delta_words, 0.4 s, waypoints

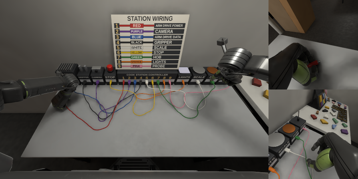R 419 389 377, -3 94 34, 100 0 8, 15, tips 15 25 124, 15 68 126, 6 43 74, -10 40 66, -21 39 60. L -459 598 361, -20 96 21, 69 -2 72, 3, tips 18 -33 107, 18 -59 108, 6 -44 74, -10 -41 66, -21 -39 60. Base. Head 0 51. Camera 1415, 0 78 62, 100 0 0

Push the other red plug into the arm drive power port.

R right 0 open 1t500500500i500500500m500500500r500500499l501500500 L up 12 tipaway 0 close 3t501489493i503512493m500500498r500500497l500500498 B500500500
